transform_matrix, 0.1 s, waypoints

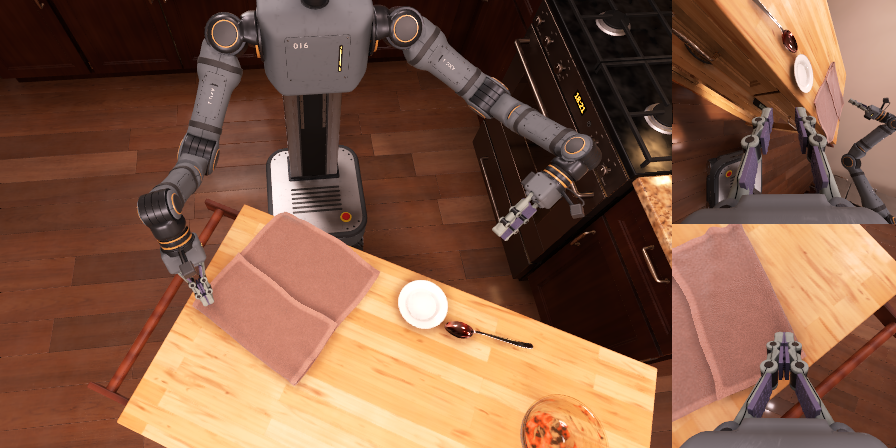R 680 -294 982, 53 21 -82, 37 -93 0, 0. L 599 388 1016, 47 -67 -57, 3 -64 77, 30. Camera 1002 -78 1948, -44 8 -90, 11 99 3
right matrix: 0.763 0.365 0.533 0.680 0.301 -0.931 0.207 -0.294 0.572 0.002 -0.820 0.982; gripper: 0.000
left matrix: 0.881 0.025 0.472 0.599 0.378 -0.636 -0.672 0.388 0.284 0.771 -0.570 1.016; gripper: 0.030

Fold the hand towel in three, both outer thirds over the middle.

right matrix: 0.764 0.365 0.533 0.680 0.301 -0.931 0.206 -0.294 0.571 0.003 -0.821 0.962
left matrix: 0.881 0.028 0.472 0.599 0.380 -0.637 -0.671 0.389 0.282 0.771 -0.572 1.016
